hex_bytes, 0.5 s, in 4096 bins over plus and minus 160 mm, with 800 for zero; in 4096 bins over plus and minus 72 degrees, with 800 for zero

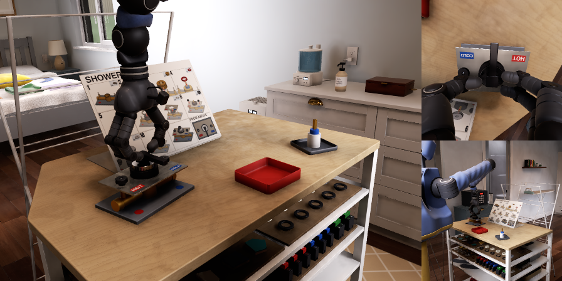R -169 306 786, 0 100 0, -58 0 -81, 34, tips 0 -29 158, 15 27 160, -15 27 160. Camera 420, -1 33 94, 100 4 0

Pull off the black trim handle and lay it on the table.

8018038537FF8017F2C5E800800800800800800800800800
